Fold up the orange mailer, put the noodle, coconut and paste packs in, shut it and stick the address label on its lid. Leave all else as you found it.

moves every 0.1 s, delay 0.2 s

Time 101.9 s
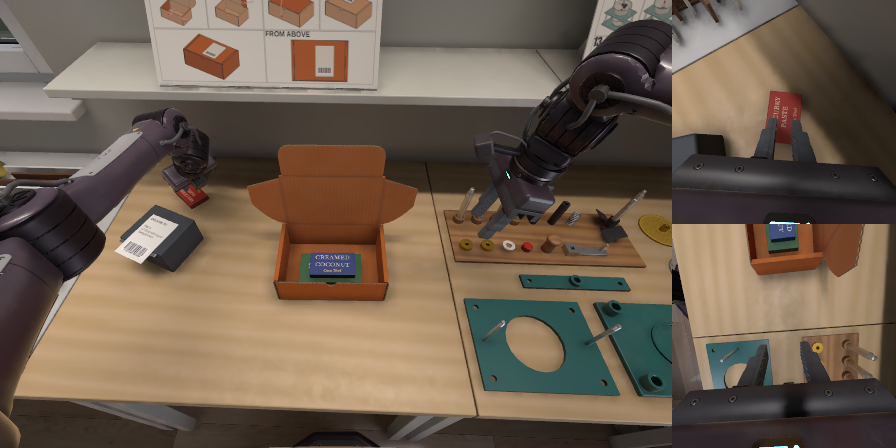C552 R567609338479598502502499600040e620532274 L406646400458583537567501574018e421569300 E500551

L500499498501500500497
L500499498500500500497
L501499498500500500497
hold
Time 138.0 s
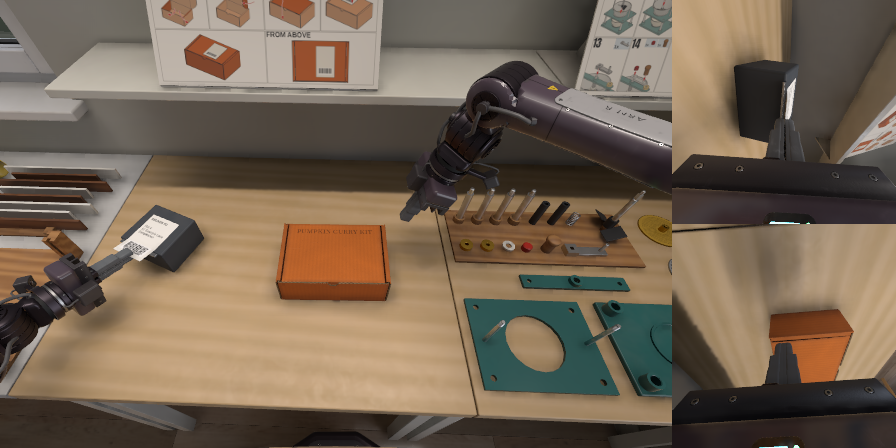C552 R538625356466594500499500400000e604549294 L394639342549523584509403521000e374559243 E500551

L499476495
L500476498500501500500
L501477499
L501480500
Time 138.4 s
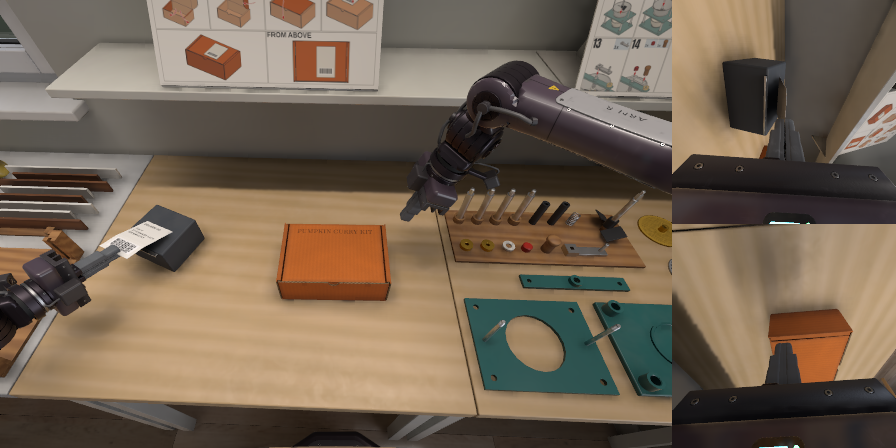C552 R539625356466594501499500400000e604549295 L393630340548524584509403522000e373552235 E500551

L501484499
L501491499
L501496500
hold
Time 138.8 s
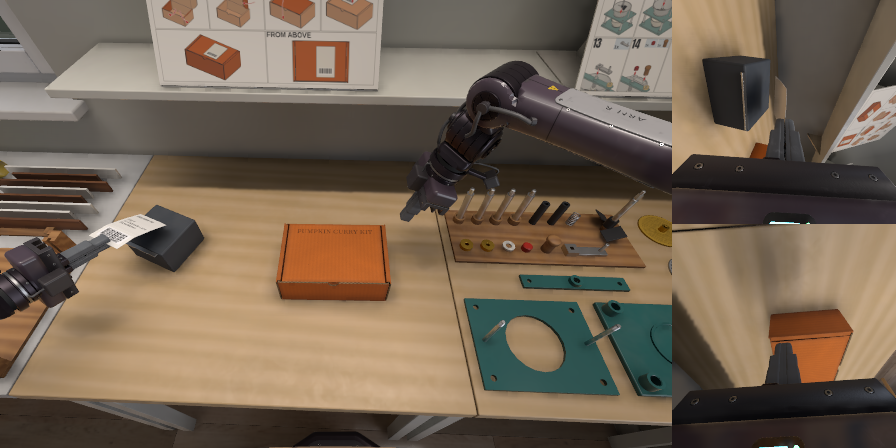C552 R539625356466594500499500400000e604549295 L393622339549524584510403522000e373548229 E500551

hold
L510499498500499500500
L522499496500498500500
L536498494500496500500
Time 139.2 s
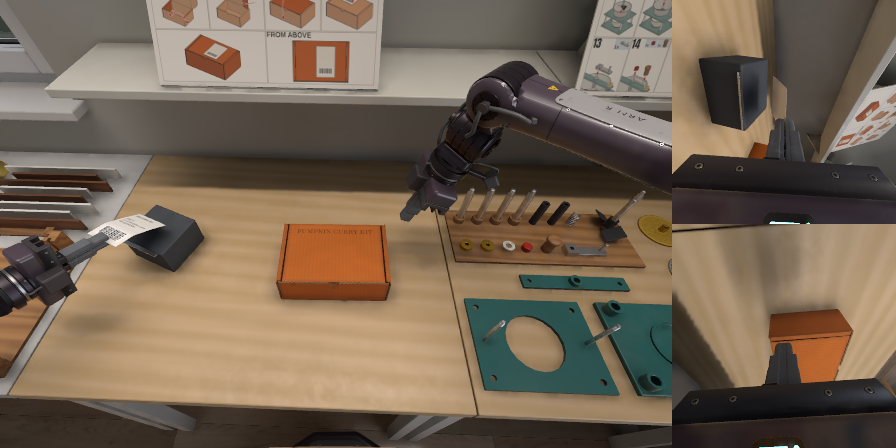C552 R539625356466594500499500400000e604549295 L393621340549524584510403522000e373548229 E500551

L547498493500495500500e500500494
L552498493500495501500
L553498494500495501500
L553499493500495500500
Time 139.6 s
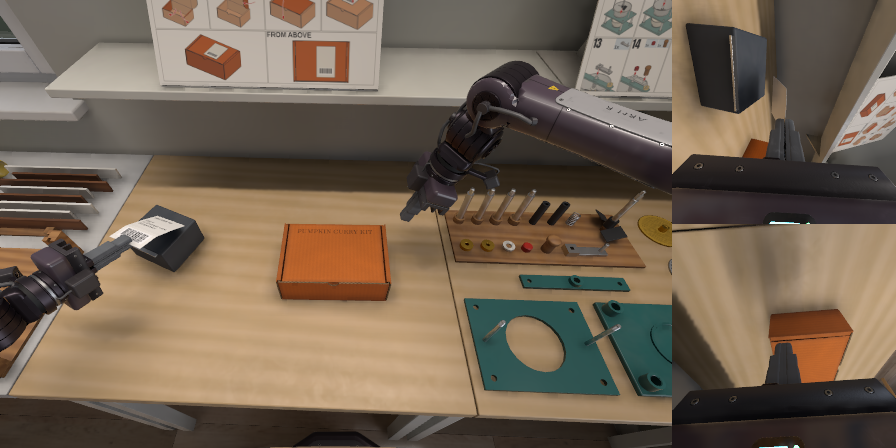C552 R539625356466594501499500400000e604549295 L407621338545524586508403523000e373547227 E500551

L553498493500495500500
L553498493500494500500
L553498493500494500500
L553499493501495500500
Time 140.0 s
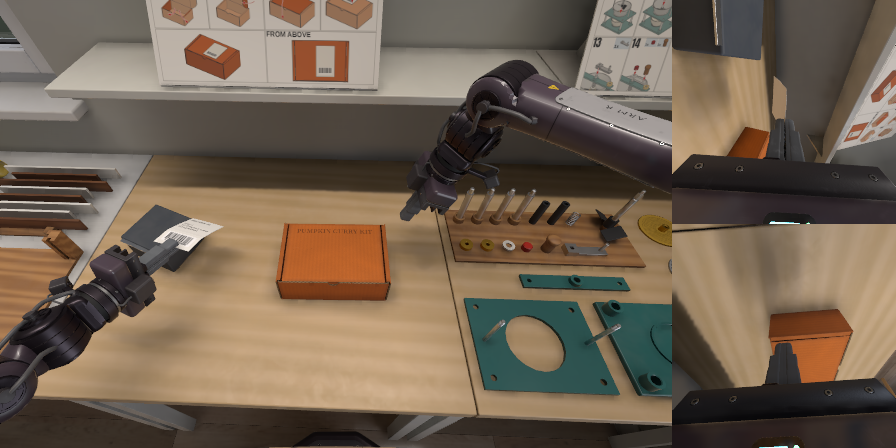C552 R538625356466594500499500400000e604549295 L430620336537524590507403523000e372550231 E500551

L553499493501495500500
L553498493500495500500e519540549
L553498494500495500500e528545552
L553499495500495500500e538552547
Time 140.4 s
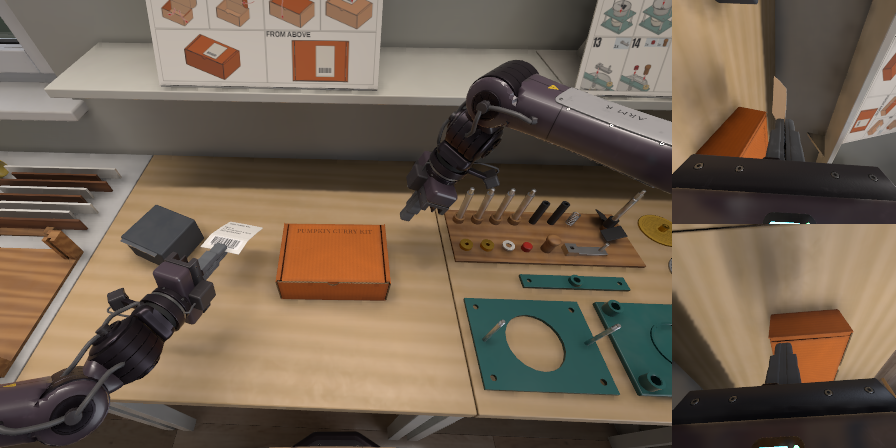C552 R538625356466594501499500400000e604549295 L454620333530524593505403523000e375562247 E500551

L554500495500494500500e547562533
L554501498501494500500e554567516
R500500498 L553503502501495500500e559565502
R496500498 L552503505500495500500e562558492
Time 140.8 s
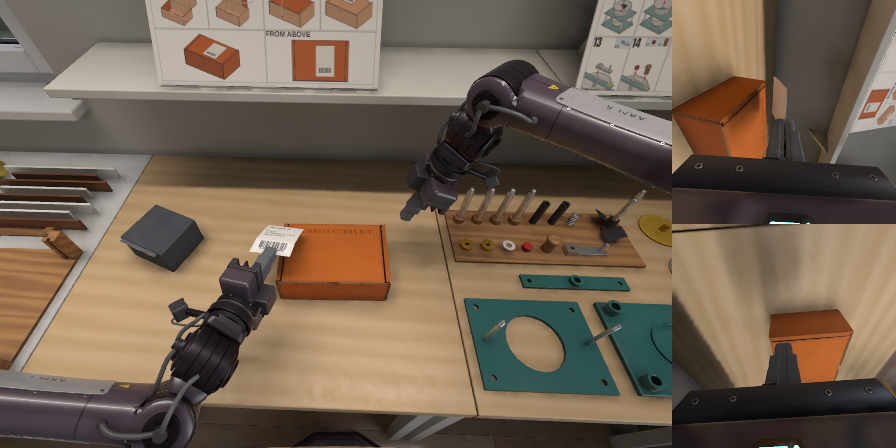C552 R538625356466594501499500400000e604549294 L477620331522524594503403524000e390585265 E500551

R489501498 L550504506500495500500e564549485
R480503498 L540503505500495500500e554534484
R473505498 L528503503e539521487
R468506498 L514506500500499499500e520511489
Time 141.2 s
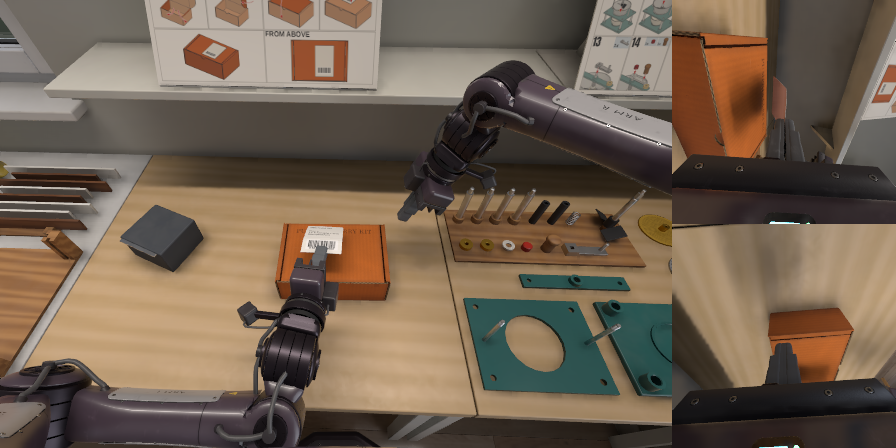C552 R536625356466594501499500400000e602549295 L499622334514524596501403524000e416610263 E500551

R466506498 L503511498498500499500e506506489
R467506498 L500514496497500500500e501505487
R471506498 L499516496497500500500e501505484
R479504498 L500516496497501500500e500505481
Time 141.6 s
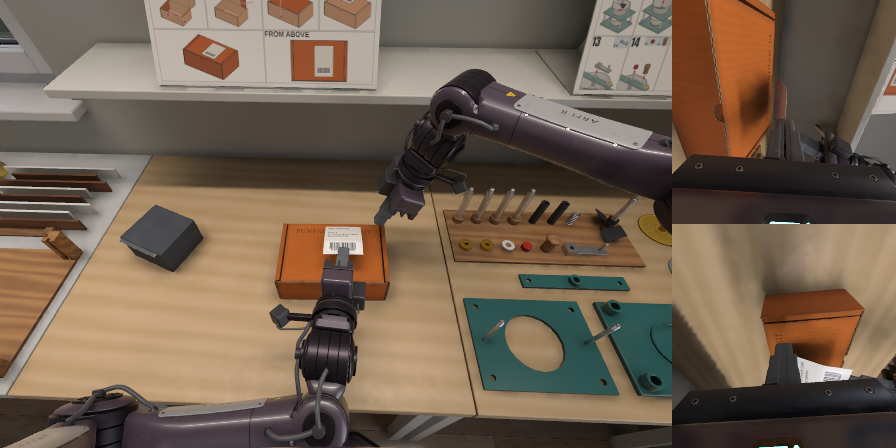C552 R523628355466594500500500400000e595551300 L507625334511526596500403526000e427617257 E500551

R487502498 L500515496498501500500e501505482
R494500498 L500511496499500500500e502504486
R498499499 L500507498e502502491
hold
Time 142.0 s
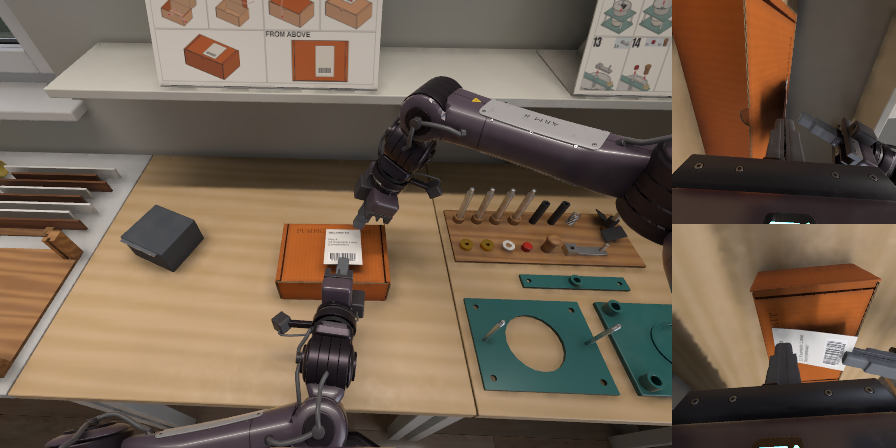C552 R514630355466594500499500400000e589552303 L507633333511530595500405530000e428620249 E500551

L500500499
hold
hold
hold
hold
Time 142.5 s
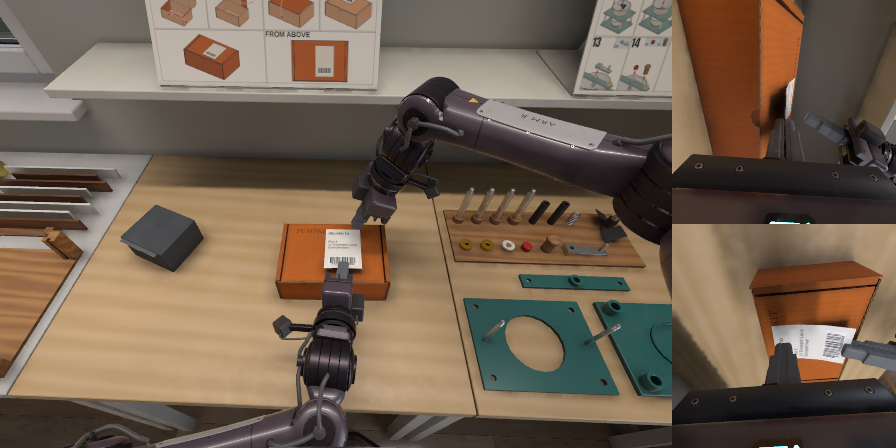C552 R513630355466594500499500400000e589553303 L507635333511530595500405531000e429620246 E500551

R499499498
hold
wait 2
R493506498
R486513497
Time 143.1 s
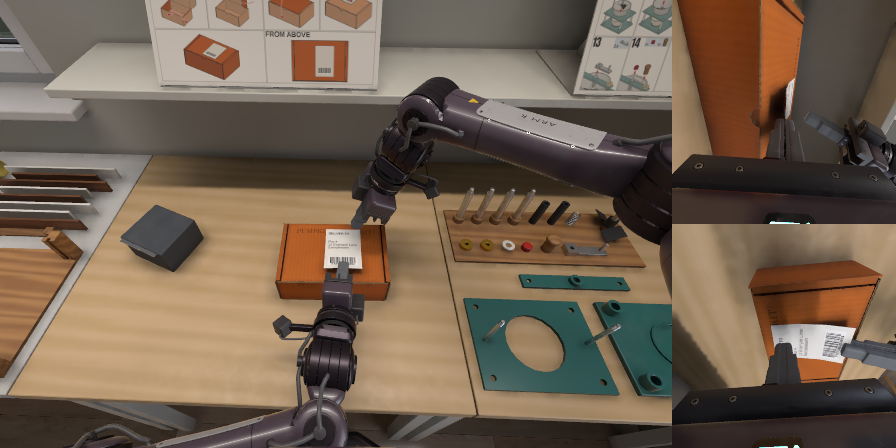C552 R513630355466594501499500400000e589553303 L507635333511530595500405531000e429620246 E500551

R486516497
R490515497
R495513498
R499510498 L500499499500500500513
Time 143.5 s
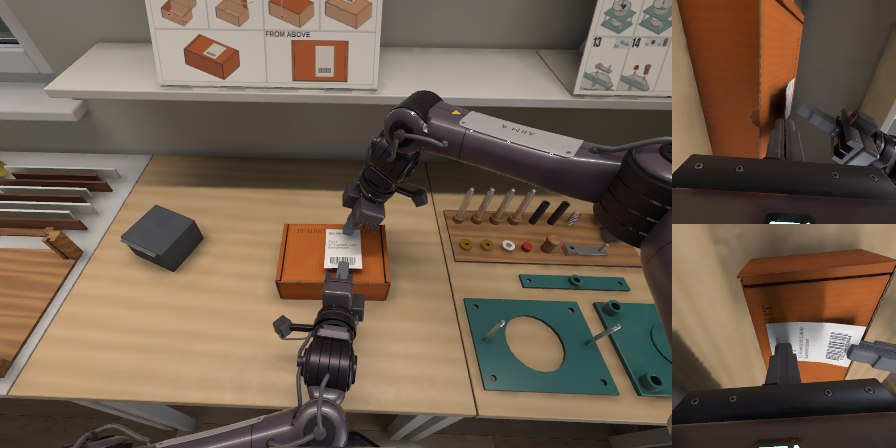C552 R508636354466594500499500400000e585555304 L507635333511530595500405531000e429620246 E500551

hold
R500504499
hold
hold
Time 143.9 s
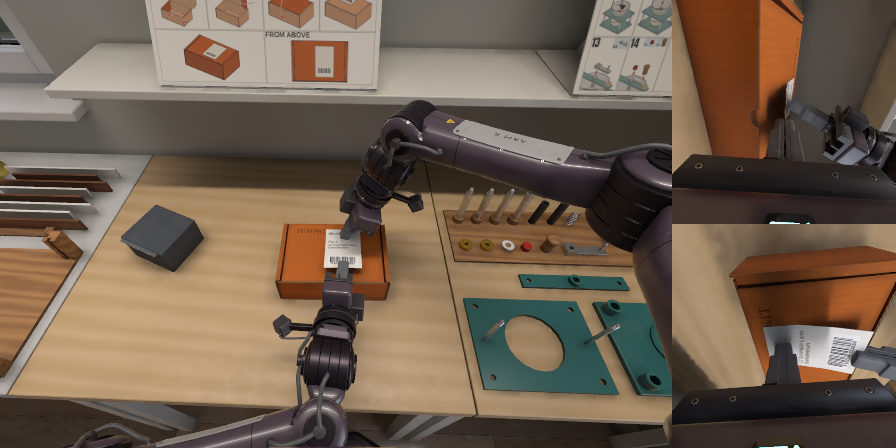C552 R507638354466594501499501400000e584557304 L507635333511530595500405531000e429620247 E500551

hold
L500499496
L497495489e499502488
L492489481500500500512e496503475
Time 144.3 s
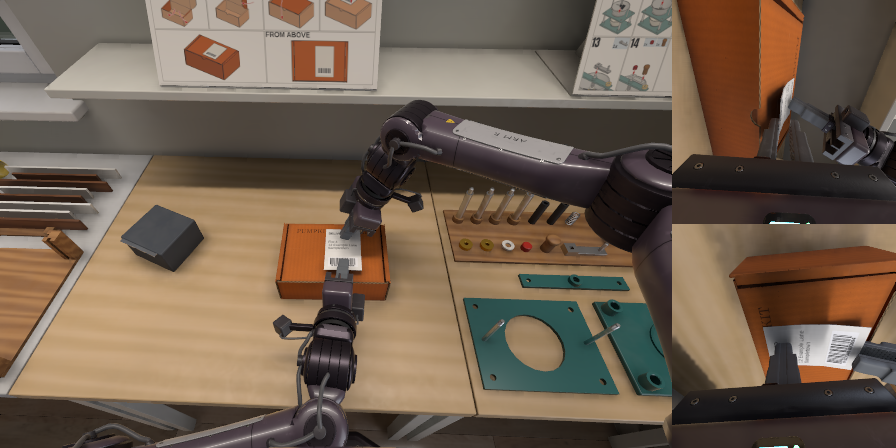C552 R507638354466594501499500400000e584557305 L507635333511530595500405531013e429620247 E500551

L479482477e487500467
R500503499 L466476480500500500528e473493473
R500497496 L457476491
R500491492 L453478503501500500529
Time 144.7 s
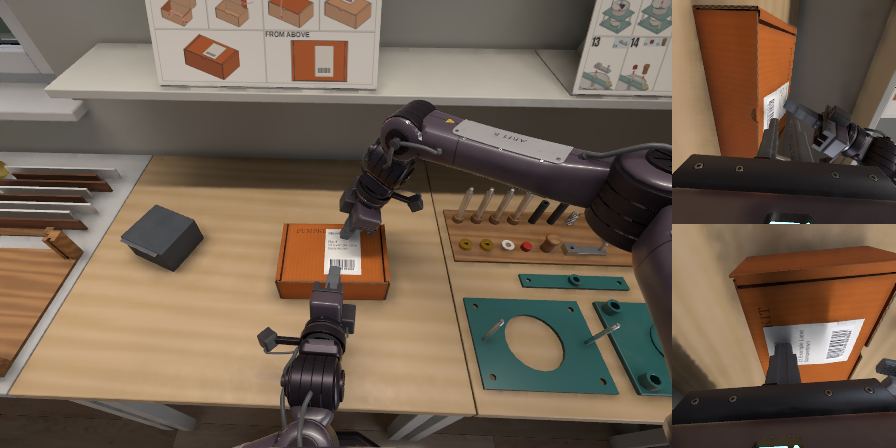C552 R507638354466594501499501400000e584557305 L500629325511531594500405531018e426621237 E500551

R499490486 L454479508
R500494480 L457480507500499500506
R501501480 L469485505
R501506484 L481491503
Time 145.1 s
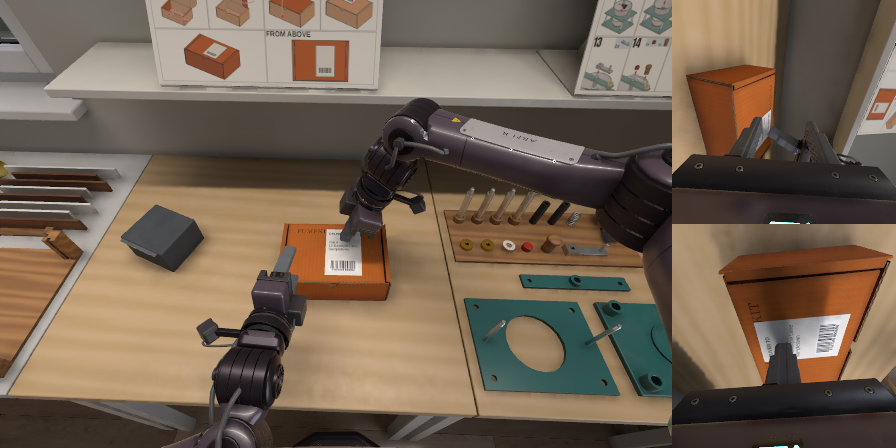C552 R508636349466594501499500400000e587556303 L481619326512531595500405531060e407612233 E500551

R500509491 L491496502501500500500
R501509497 L498499500
R501505499 L500499499
R501502498
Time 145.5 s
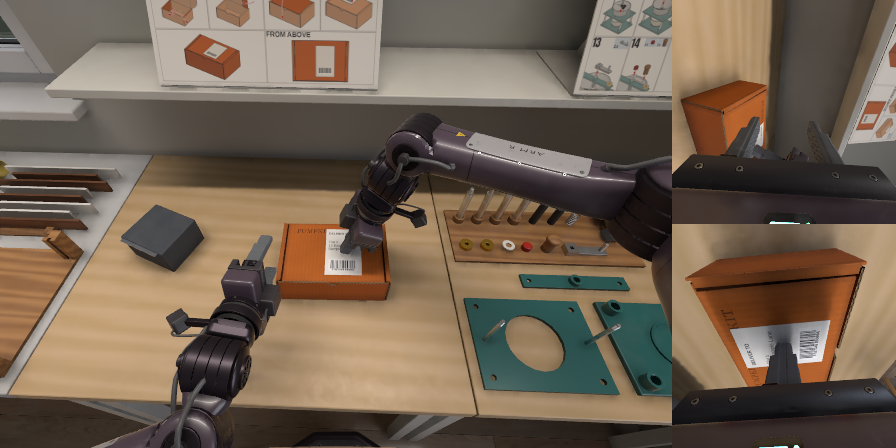C552 R508639344466594501499500400000e590558302 L473616328511530595500405531060e397604234 E500551

R501496496
R500490492499500500500
R500490486
R500495480
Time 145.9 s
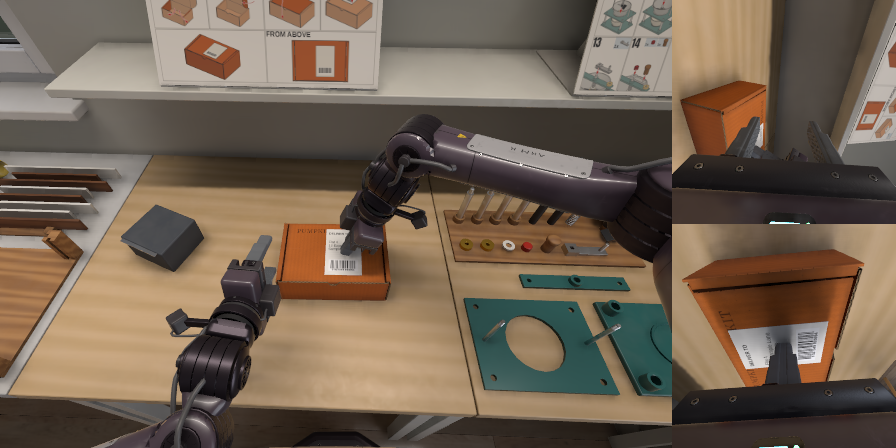C552 R508638343466594500499500400000e591559301 L473616327511530595500405531060e397604234 E500551

R500502480e506500497
R500507485
R500509491
R501509497
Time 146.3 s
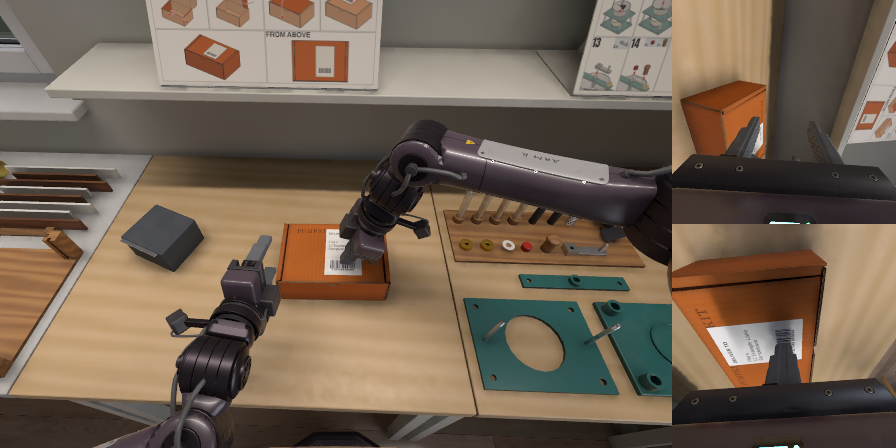C552 R507637336466594500499500400000e594558300 L473616327511530595500405530060e397604234 E500551

R501505499
R501502499
R501497499
R503489499500500500511
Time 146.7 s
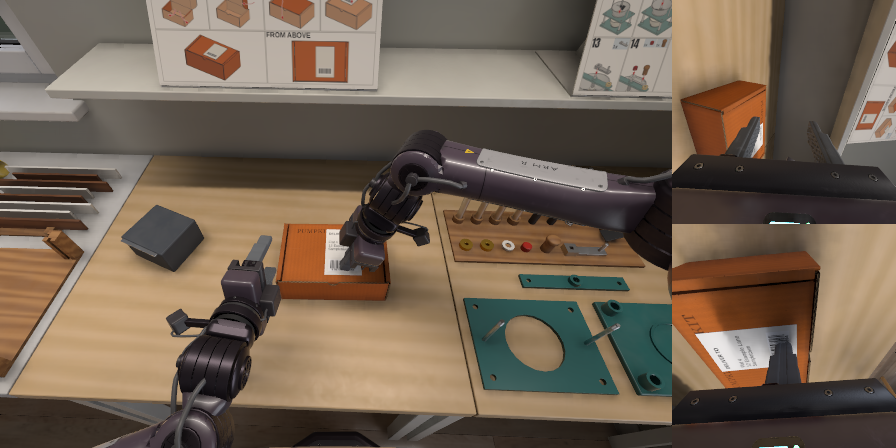C552 R507639335466594500499500400000e594560300 L473616328511530595500405530060e397604234 E500551

R514482501
R527479502500500500526
R536477502
R540476503500500500540
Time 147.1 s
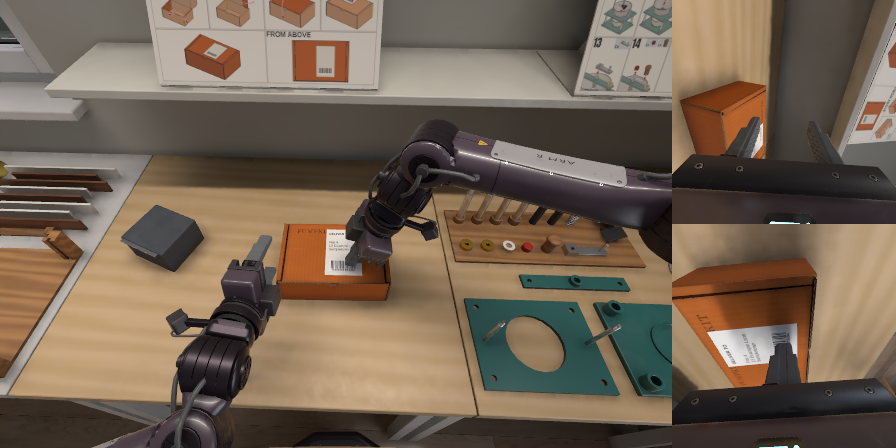C552 R512634335466594500499500400000e597558298 L473616327511530595500405530060e397604234 E500551

R542475504500500500530
R542475504500500500529
R539475503e520481483
R536478503500500500505e516477484
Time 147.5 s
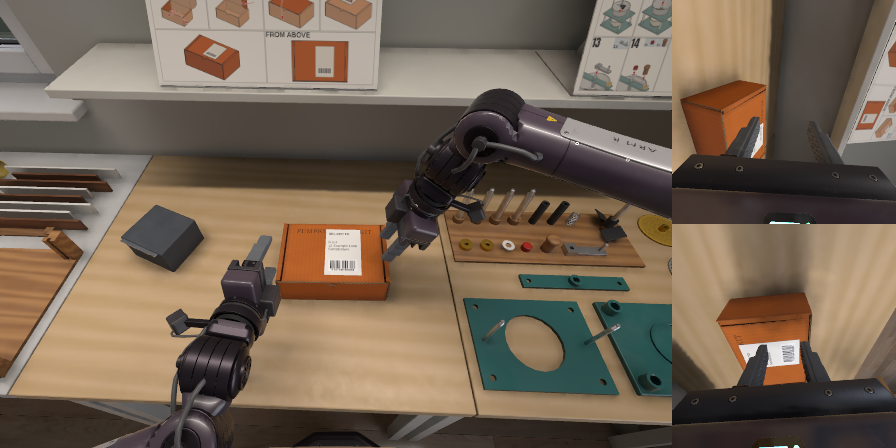C552 R529624337466594500499500400048e608553291 L473616327511530595500405530060e396604234 E500551

R527483502e511484488
R517489501e504490494 Le499499504
R508494500
hold
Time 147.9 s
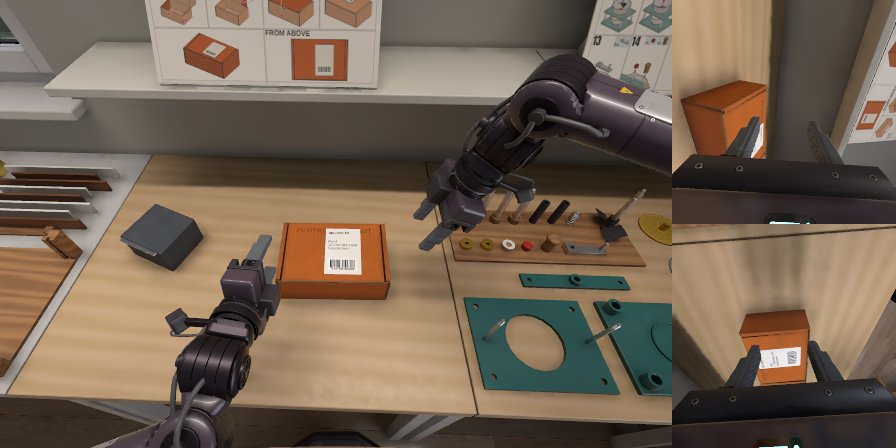C552 R543615339465594501499500400060e616544284 L473615328511530595500405530060e396604234 E500551

hold
hold
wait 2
L499500499
hold
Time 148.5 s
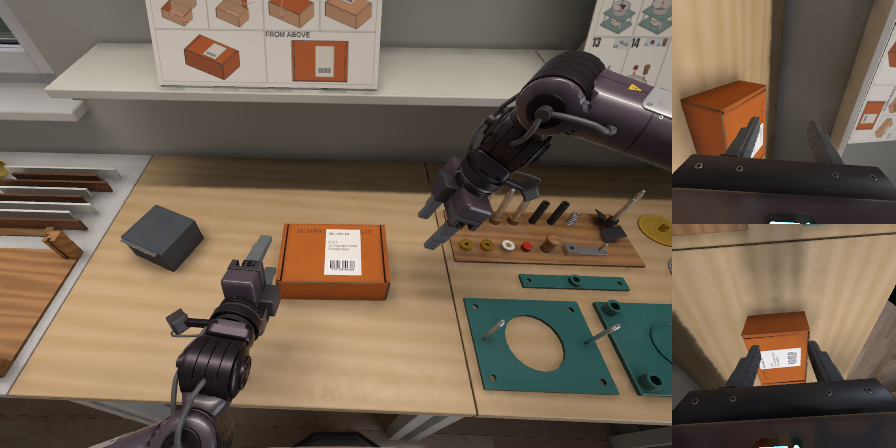C552 R544614339465594500499500400060e616543283 L473616327511530595500405530060e396604235 E500551

hold
hold
hold
hold
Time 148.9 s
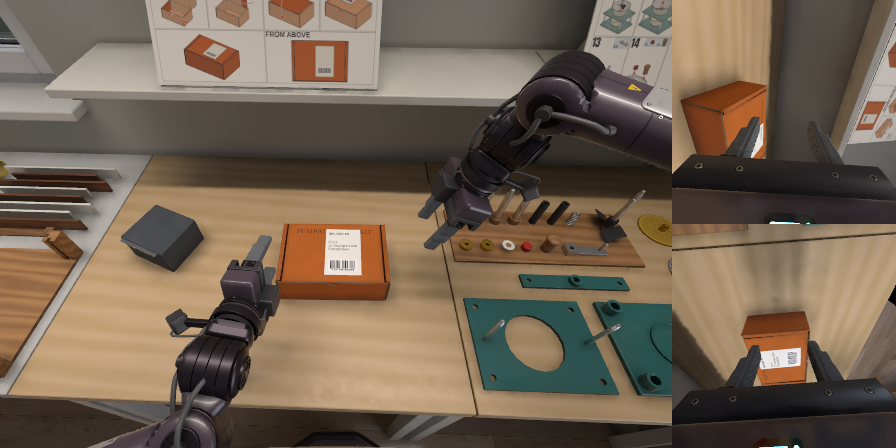C552 R544614339465594500499500400060e616543283 L473616328511530595500405530060e396604235 E500551

hold
hold
hold
hold
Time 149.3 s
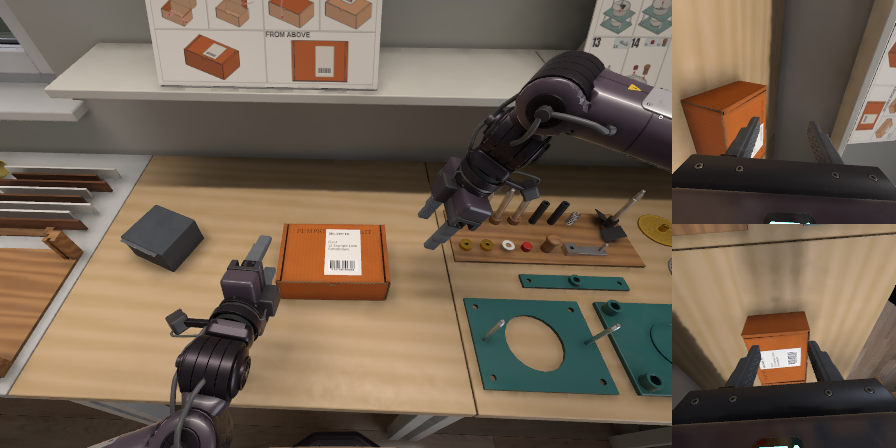C552 R544614339465594500499500400060e616543283 L473616327511530595500405531060e396604235 E500551

hold
hold
hold
hold
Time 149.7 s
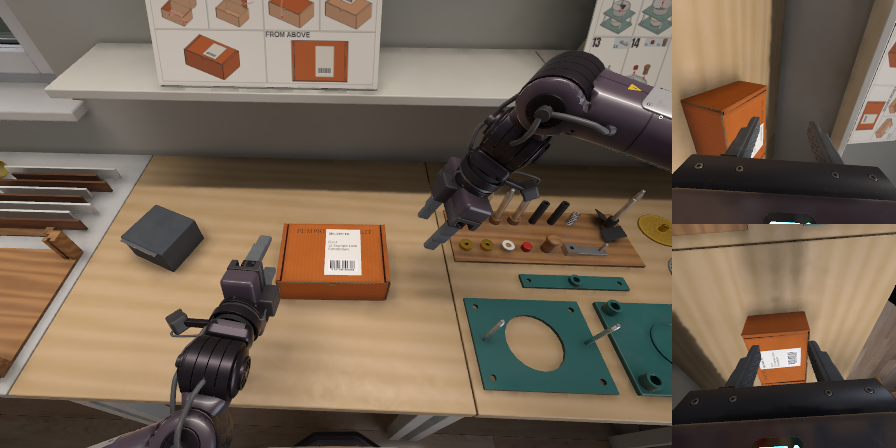C552 R544614339465594500499500400060e616543283 L473616327511530595500405531060e396604235 E500551

done
